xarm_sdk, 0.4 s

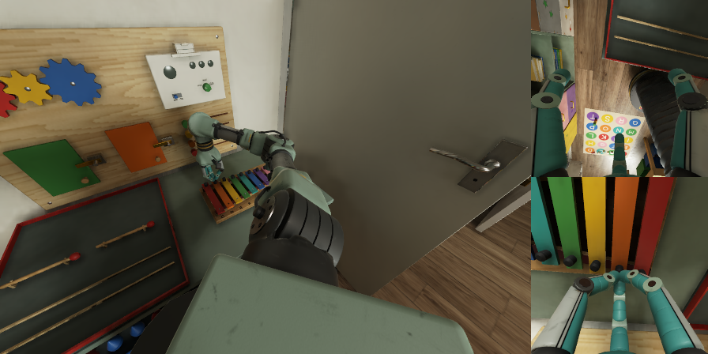R 414 -575 81, 0 0 -100, 92 40 0, 0, tips 0 -7 147, 6 3 147, -6 3 147. L 578 115 290, 0 0 -100, 0 -100 0, 142, tips 0 82 147, 71 -41 147, -71 -41 147. Base. Head -75 41. Camera 49 -84 590, 20 -72 -66, -96 -27 0
right.set_servo_cartesian([414.2, -575.2, 81.4, -179.9, -0.1, 113.5])
right.set_gripper_position(0)
right.move_thumb(0.0, -7.2, 146.6)
right.move_index(6.4, 3.3, 147.2)
right.move_middle(-5.9, 3.4, 146.9)
left.set_servo_cartesian([578.3, 115.4, 290.1, -179.8, 0.2, 0.0])
left.set_gripper_position(850)
left.move_thumb(0.0, 82.0, 146.6)
left.move_index(71.1, -41.0, 146.5)
left.move_middle(-71.1, -41.0, 146.5)
base.move(0.0, 0.0, 0.0)
head.move(-74.6, 41.4)

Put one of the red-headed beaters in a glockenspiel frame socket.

right.set_servo_cartesian([413.6, -574.3, 84.8, -179.9, 0.0, 113.5])
right.move_thumb(0.0, 1.9, 141.2)
right.move_index(-7.8, -4.7, 138.0)
right.move_middle(7.2, -4.7, 138.6)
left.set_servo_cartesian([577.5, 116.9, 290.8, -179.9, 0.0, 0.0])
base.move(0.1, 0.1, 0.0)
head.move(-74.4, 41.5)
